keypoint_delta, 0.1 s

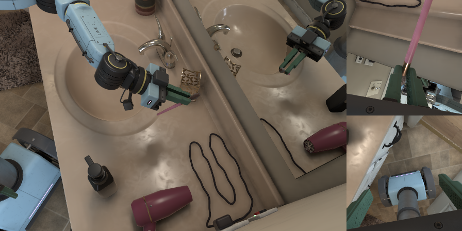R -339 603 59, 0 100 0, -40 0 -92, 110. L 75 594 373, 89 44 -5, 0 12 99, 10. Camera 813, 6 88 47, 100 -7 0

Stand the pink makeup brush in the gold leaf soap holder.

R500500500 L506505543514465493513469512
